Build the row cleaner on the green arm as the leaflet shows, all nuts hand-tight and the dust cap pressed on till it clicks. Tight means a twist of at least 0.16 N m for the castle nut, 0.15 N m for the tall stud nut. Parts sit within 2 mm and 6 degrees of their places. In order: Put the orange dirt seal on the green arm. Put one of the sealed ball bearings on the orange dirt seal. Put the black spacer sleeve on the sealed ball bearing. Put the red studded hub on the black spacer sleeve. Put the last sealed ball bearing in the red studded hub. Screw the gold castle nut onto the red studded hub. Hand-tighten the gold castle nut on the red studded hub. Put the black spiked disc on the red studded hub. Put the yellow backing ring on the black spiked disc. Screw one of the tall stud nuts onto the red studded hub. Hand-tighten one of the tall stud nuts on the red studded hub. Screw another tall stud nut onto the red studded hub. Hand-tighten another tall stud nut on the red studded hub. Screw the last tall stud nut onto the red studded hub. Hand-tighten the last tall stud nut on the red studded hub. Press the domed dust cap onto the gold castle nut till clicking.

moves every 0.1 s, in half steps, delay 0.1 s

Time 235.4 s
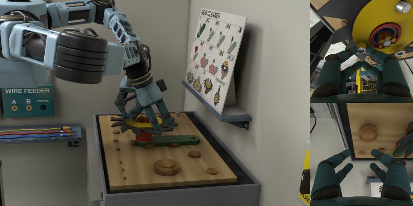C517 R511596507541591508480500598042t519471631i519529631m481528631r481471631e468535429 L483608558491592463597500476013t519515630i519486631m481496628r481506628e449526637

Li503530482
Li503530482
L499498496i503530482
Li503530482
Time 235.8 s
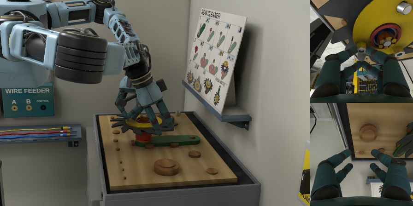C517 R511596507541591508480500598042t519471631i519529631m481528631r481471631e468535429 L483608557492592462598500480012t519515630i519486631m481496628r481506628e450526636

L498498498i503530482
Li503530482
Li503530482
Li503530482
Lt500487495i502525487m500515492r500485492
Lt500495498i501510496m500506497r500494497
Lt500501500i500499500m500499500r500501500
Lt500503500i500497500m500496500r500504500
Lt500505500i500495500m500494500r500506500
Lt500507500i500494499m500488501r500510501
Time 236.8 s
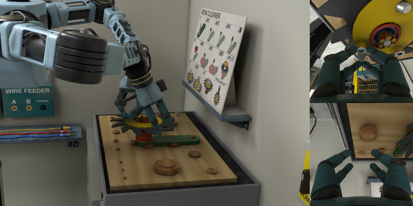C517 R511596506541591508480500598042t519471631i519529631m481528631r481471631e468535429 L483608557492592462598500480018t519518630i519483631m481493628r481509628e449526637

Lt500504500i500494499m500487502r500511502
Li500497500m500489502r500509502
Lm500494502
L496500501m500497501r500503501
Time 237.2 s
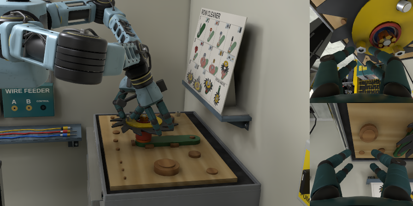C517 R511596506541591508480500598042t519471631i519529631m481528631r481471631e468535429 L483608557492592462598500480028t519523630i519478631m481481630r481519630e450526636

Lt500499501m500498501
hold
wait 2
L499478506500498500500
L501460515500492498500
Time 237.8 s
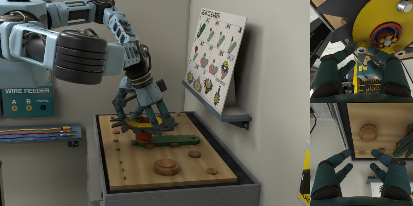C517 R511596506541591508480500598042t519471631i519529631m481528631r481471631e468535429 L483608557492592462598500480027t519522631i519478631m481478631r481521631e449526637

L505458544498472498500
L508474579498450500500e439480557
L518490614498430502500e420486569
L528500634496416501500
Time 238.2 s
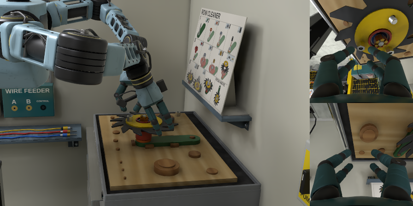C517 R511597506541591508480500598042t519471631i519529631m481528631r481471631e468535429 L485602563499592461600499495027t519522631i519478631m481478631r481521631e443523643

L544504644496408499500e409518565
L556504644498406500500
L567504640498406500500
L574504638498404498500e459524522
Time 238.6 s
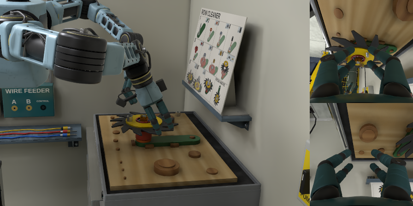C517 R511596507541591508480500598042t519471631i519529631m481528631r481471631e468535429 L491602584517591462592500540027t519522631i519478631m481478631r481521631e427524654

L579512634500404498500e479522512
L581524633501402496500e502514500
L585538625501404496500
L588550620501404496500
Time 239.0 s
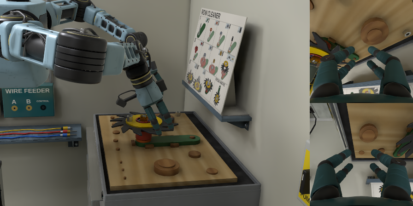C517 R511596506541591508480500598042t519471631i519529631m481528631r481471631e468535429 L506605612537591479548501587027t519522631i519478631m481478631r481521631e422528657

L587556612501406496500
L583558603503410496500
L570548586503424495500
L552538566503440495500
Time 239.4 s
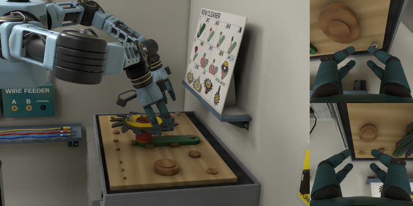C517 R511596507541591508480500598042t519471631i519529631m481528631r481471631e468535429 L522614633543590502493501600027t519522631i519478631m481478631r481521631e432531653

L531522539503464496500e541510472
Le524502480
L502500502502494498500
hold
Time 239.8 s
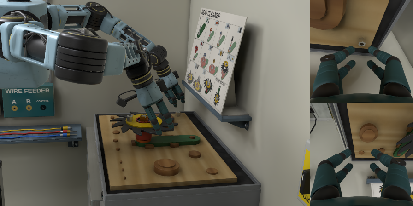C517 R511596506541591508480500598042t519471631i519529631m481528631r481471631e468535429 L529619643542590514467500594027t519522631i519478631m481478631r481521631e439534648

hold
hold
hold
hold
L498500498
